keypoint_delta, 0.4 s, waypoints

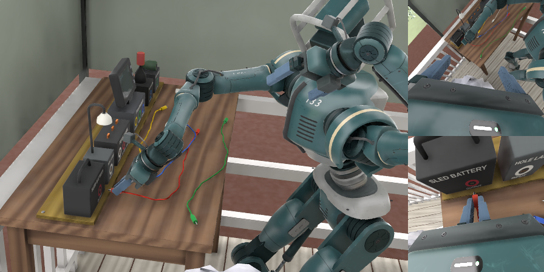R -178 870 1314, -65 76 8, 12 0 99, 11. L 221 446 1099, -54 67 51, 84 39 37, 110. Base. Camera 1747, 3 46 89, 100 -7 0

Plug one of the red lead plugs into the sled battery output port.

R491501502501499508498499485 L500500500 B500500500
